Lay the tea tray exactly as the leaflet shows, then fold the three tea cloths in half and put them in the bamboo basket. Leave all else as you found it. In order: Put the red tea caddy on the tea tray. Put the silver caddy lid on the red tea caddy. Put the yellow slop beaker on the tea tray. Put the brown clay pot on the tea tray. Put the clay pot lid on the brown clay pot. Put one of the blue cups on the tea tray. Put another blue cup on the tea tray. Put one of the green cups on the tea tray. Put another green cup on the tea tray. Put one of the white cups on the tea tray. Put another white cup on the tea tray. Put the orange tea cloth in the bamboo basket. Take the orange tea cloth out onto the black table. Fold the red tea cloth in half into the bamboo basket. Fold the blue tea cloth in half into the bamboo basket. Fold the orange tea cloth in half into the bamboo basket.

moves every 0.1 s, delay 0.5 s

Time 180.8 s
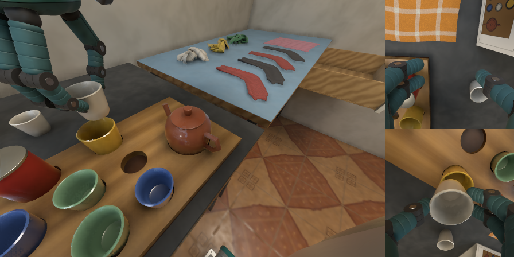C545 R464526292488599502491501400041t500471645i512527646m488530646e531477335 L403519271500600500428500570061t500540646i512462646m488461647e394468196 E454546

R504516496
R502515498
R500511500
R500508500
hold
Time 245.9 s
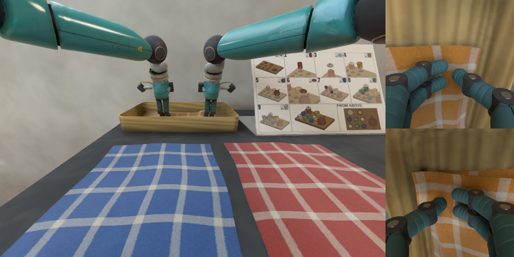C522 R514535383500590544500544410006t500488645i512510646m488511646e564476303 L470535383500591542500458591005t500512645i512490646m488489646e422475301 E500523

R500501504i500502501 L500501504
R500501504 L500501504
R500501503 L500501504
hold
R500501501i500503501 Li500497501
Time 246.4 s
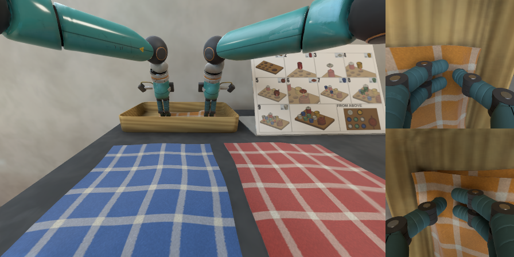C522 R514535385500590544500544410006t500488646i512510646m488511646e562476303 L470535385500591542500458591005t500512645i512490646m488490646e424475302 E500523

hold
Rm500501501
R500499500t500492500i500512501m500509501 L500500500t500509500i500488501m500489500
R500496500t500487500i500519500m500514500 L500496500t500512500i500482501m500484500
R500491499i500520500m500516500 L499491499i500481501m500483500
R500486497i500517500m500511500 L499485496i500484500
R500484493498500500500i500506500m500503500 L500483492497500500500i500493500m500499500
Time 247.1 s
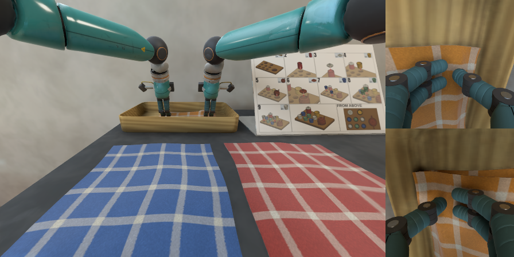C522 R514535386500590544500544410006t500488646i512510647m488511647e561476303 L470535386500591542500458591006t500512645i512489646m488489647e425475302 E500523

R501485488493500500500i500497500 L500485487493500500500i500503500m500503500
R503490485489500500500i500493500m500498500 L499490482488500499500i500507500m500505500
R504494482486500500500 L498494479485499499500i500507500m500503500
R503497480484499500500i500496500 L499497478485500500500
R503498480484499500500 L499498478485500500500
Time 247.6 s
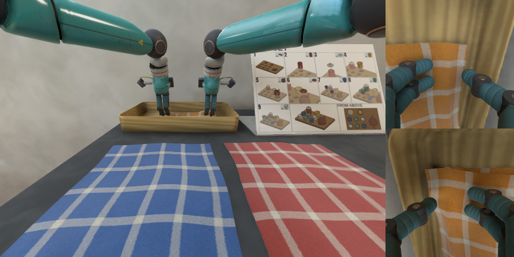C522 R514529384500590543500543410037t500475646i512532647m488526647e563473303 L470529384500591541500459591035t500524645i512470647m488473647e423471302 E500523

R502498482486500500500 L499498480486500500500
R502499485488500500500 L499498483488500500500
R502499488491500500500 L499498487491500500500
R501499491493500500500 L499499490493500500500
R501499494495500500500 L500500494496500500500
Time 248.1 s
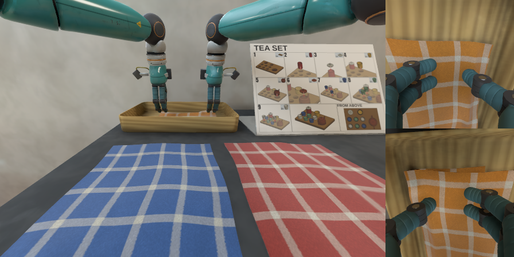C522 R516526374500598518501518402033t500475646i512524647m488524647e561470304 L469526372500599516499484599030t500524645i512477647m488477647e424468302 E500523

hold
hold
hold
R500501500 L500501499t500498500i500502500m500501500
R500503499 L500503498t500494499i500505499m500505499
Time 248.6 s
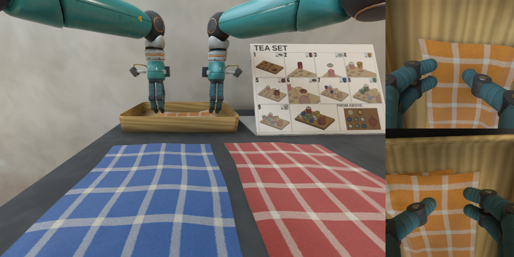C522 R517525368499600502501502400032t500475646i512524647m488524647e558469304 L469525365500600501499499600030t500524645i512477647m488477647e426468303 E500523

R500505498500500499500 L500504498499500500500t500498499i500502499m500502499
R500505498 L500505497t500500501m500501500
R500505497 L500505497t500502501
R501505497499500500500 L500505497i500499501m500499501
R500505497 L501504498
R500505498 L500505498
R500505498 L500505498
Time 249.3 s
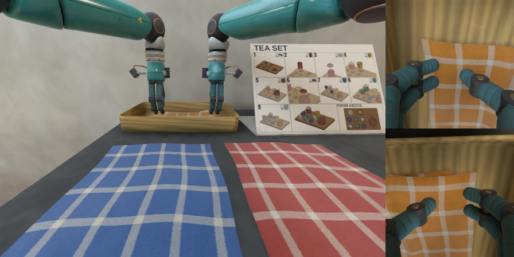C522 R517527367500600502501502400032t500475646i512524647m488524647e558470304 L469527364500600500499500600023t500520645i512480646m488480646e426469303 E500523

R500505498 L500505498
R500506499 L500505499
R500506499 L500506499
R500506499 L500506499
R500506500 L500505499
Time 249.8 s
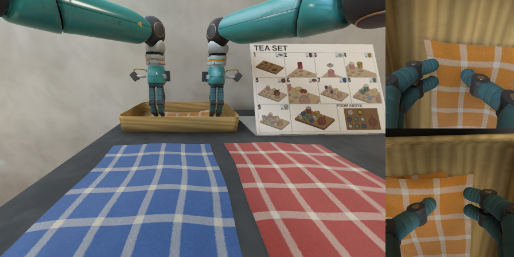C522 R517529366500600501501501400032t500475646i512524647m488524647e559472304 L469529363500600500499500600026t500522646i512479647m488479647e425470302 E500523

R500505500 L501505500
R500505500 L501505500
R500504500 L500504500
hold
hold
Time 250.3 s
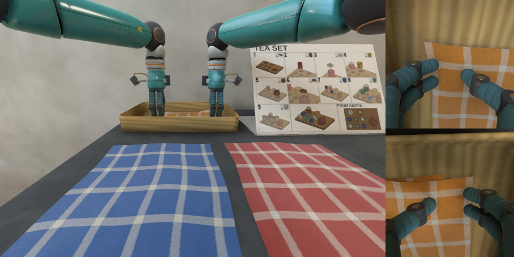C522 R517532365501600501501501400032t500475646i512524647m488524647e560473303 L469532362500600500499500600026t500522646i512479647m488479647e424472302 E500523

hold
R500500500 L500501500
R500502500 L500502500
R500503500 L500503500
R500503500 L500503500
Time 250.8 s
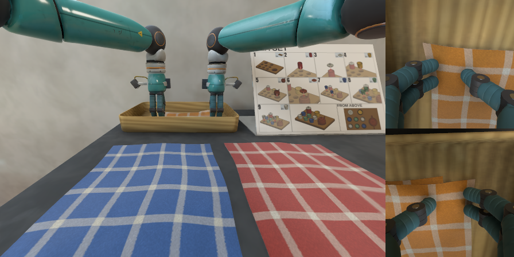C522 R517534365500600501501501400032t500475646i512524647m488524647e559474303 L469534362500600500499500600026t500522646i512479647m488479647e424472302 E500523

R500502500 L500503500
R500503500 L500503500
L500503500
R500503500 L500504500
R500504500
hold
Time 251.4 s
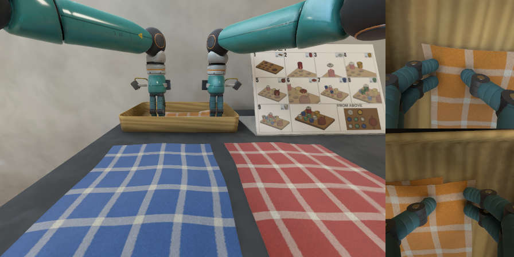C522 R517535365500600501501501400032t500475645i512524647m488524647e559475303 L469536362500600500499500600026t500522646i512479647m488479647e424473302 E500523

Rm500499500 L500504500
Lt500501500
hold
Rt500505500i500495500m500495500 Lt500495500i500506500m500505500
R500503500 Lt500496500
Ri500495500m500495500 L500503500t500495500m500505500
Rt500505500i500495500m500495500 Lt500495500i500506500m500505500
Rt500505500i500495500m500495500 Li500505500m500505500
Ri500495500m500495500 Lt500496500i500505500m500505500
Rt500505500i500495500m500495500 Lt500496500i500505500m500505500
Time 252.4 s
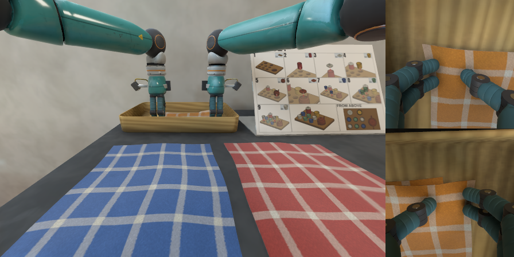C522 R517535365500600501501501400027t500477645i512521647m488521647e559475304 L469536362500600500499500600020t500519645i512482647m488482647e425473302 E500523

Rt500505500i500495500m500495500 Lt500496500i500505500m500505500
Ri500495500m500495500 Lt500496500i500505500m500505500
Rt500505500i500495500m500495500 Lt500496500i500506500m500506500
Rt500505500i500494500m500494500 Lt500495500i500506500m500506500
Rt500505500i500494500m500494500 Lt500495500i500507499m500506499
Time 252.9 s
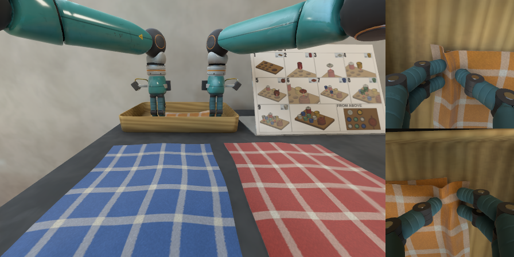C522 R517535365500600501501501400015t500483645i512515647m488515647e559475303 L469536362500600500499500600008t500514645i512489647m488488647e425473302 E500523

Rt500505500i500494500m500494500 Lt500500499i500505499m500507499
Rt500505500i500494500m500494500 Lt500493497i500507497m500506498
Rt500501499i500494499m500493499 L499503500t500482491i500515492m500513493
Rt500507497i500494497m500494497 Lt500472485i500522488m500520488
R501504500t500518491i500486493m500485492 L499503501t500472483i500522487m500521487
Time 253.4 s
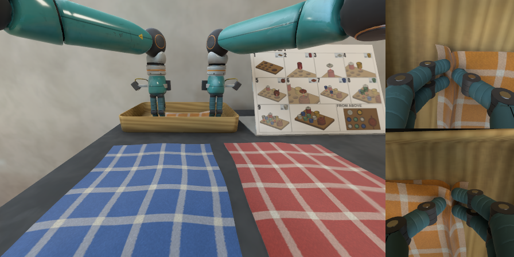C522 R517535365500600501501501400003t500488646i512508647m488508647e559475304 L469536362500600500499500600000t500511646i512493648m488494647e425473302 E500523

R501503500t500528485i500480489m500479488 Lt500474484i500522488m500521488
Rt500529483i500478488m500477487
L499503500
Ri500479488
L499504500
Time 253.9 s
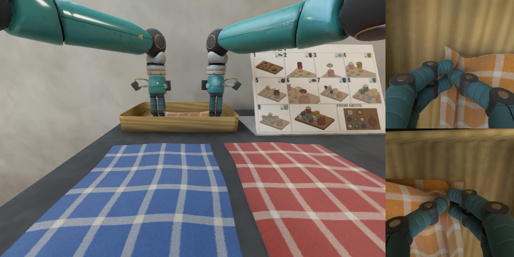C522 R517535365500600501501501400000t500490646i512504647m488505647e559475304 L469536362500600500499500600000t500508645i512497646m488497646e424473302 E500523

R502504500
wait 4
L499503501
R501504501
hold
L499504500
hold
hold
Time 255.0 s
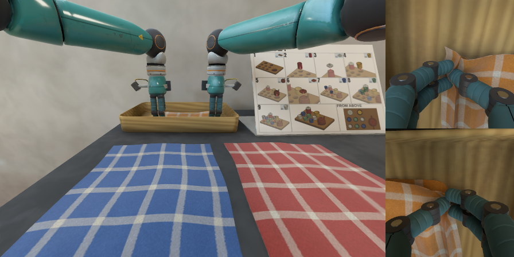C522 R517535365500600501501501400000t500491645i512503646m488505647e559475303 L469536362501600500499500600000t500508644i512497646m488497646e425474302 E500523

R502503500
hold
hold
R501504501 L499503500
hold
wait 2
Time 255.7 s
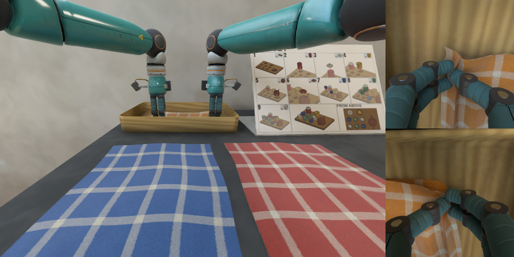C522 R517535365500600501501501400000t500491645i512503646m488505647e559475304 L469536362501600500499500600000t500508644i512497646m488497646e424474302 E500523

R502503500 L499504501
hold
hold
hold
R501502500 L499502500
R501499500 L499499500
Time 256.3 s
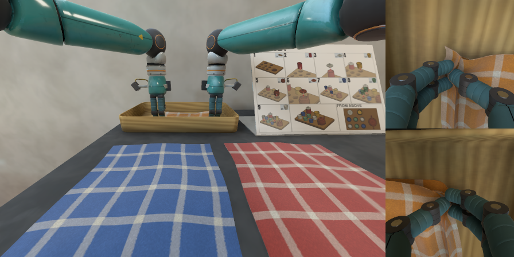C522 R517535365500600501501501400000t500491645i512503646m488505647e559475304 L469536362501600500499500600000t500507644i512497646m488497646e425474302 E500523

R501496500499501500500 L499496501
R502492500 L499492501500500501500
R501489500499500500500 L499488501
R501487500i500487492 L499486501
R500485500501500499500 L499484501501500500500
R501484500502500500500 L500483501502500500500
R501483501502500500500 L500483502502500500500
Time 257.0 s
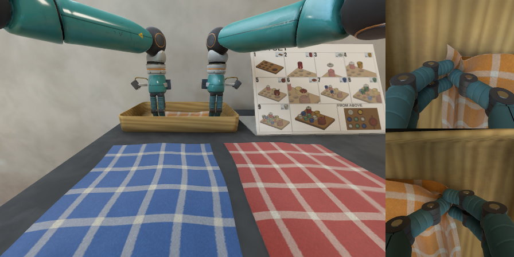C522 R517533365500600500500500400000t500493645i512496643m488505647e560474303 L469534362500600500499500600000t500507644i512497646m488497646e425472302 E500523

R501483501503501500500 L500483502503500500500
R500484500 L499484502
R500486500502500500500 L499486501502500500500
R501488500502500500500 L499488501502500500500
R501490500502500500500 L500489501502500500500
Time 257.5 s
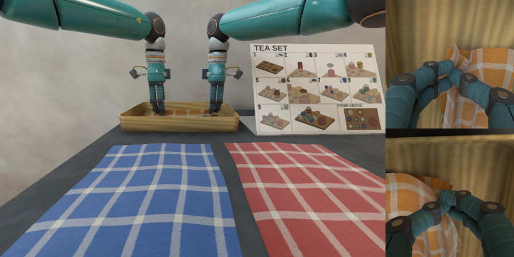C522 R517525365500600502501502400000t500493645i512496643m488505647e561470304 L469525363500600502499498600000t500507644i512497646m488497646e424468302 E500523

R500491501 L500490501
R500492501501500500500 L500492501501500500500
R500494500 L500494501
R501496500501500500500 L500496501501500500500
R501498500 L500498500
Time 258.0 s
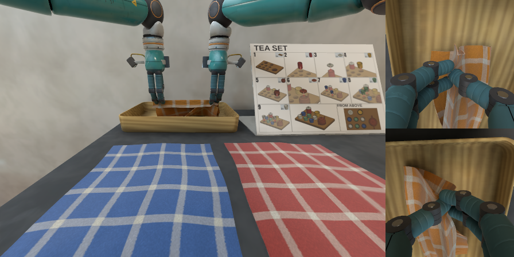C522 R517517365500600506500506400000t500493645i512496643m488505647e564467304 L469517364500600507500493600000t500507644i512497646m488497646e422464302 E500523

hold
L499500500
hold
hold
Rm500488494
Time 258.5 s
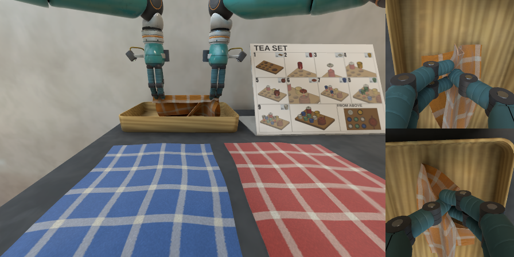C522 R517514365500600508500508400000t500493645i512496643m488505647e564465304 L469514364500600508500492600000t500507644i512497646m488497646e421462302 E500523

Rm500507500
R500500500
hold
hold
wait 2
Ri500488493
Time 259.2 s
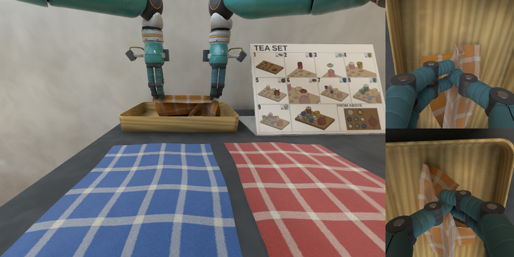C522 R517514365500600508500508400000t500499642i512496643m488513648e564465304 L469514364500600508500492600000t500507644i512497646m488497646e421462302 E500523

hold
hold
hold
hold
hold
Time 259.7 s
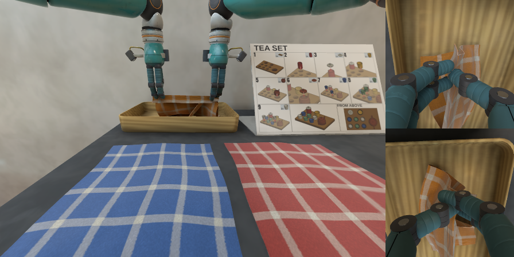C522 R517514365500600508500508400000t500504640i512495642m488516648e564465304 L469514364500600508500492600000t500507644i512497646m488497646e421462302 E500523

hold
Rt500503497i500499498
Rt500488505i500513504
hold
Ri500515506
Ri500514505
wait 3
